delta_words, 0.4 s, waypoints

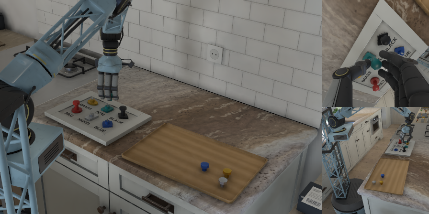R -198 892 1781, -2 99 -13, -12 -13 -98, 27, tips 0 -24 175, 30 18 177, 0 27 178, -30 19 176. Camera 1913, 1 47 88, 100 -2 0

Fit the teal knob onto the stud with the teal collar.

R left 15 down 15 away 22 ccw 6 close 15t500506498i500500500m500489497r500501500
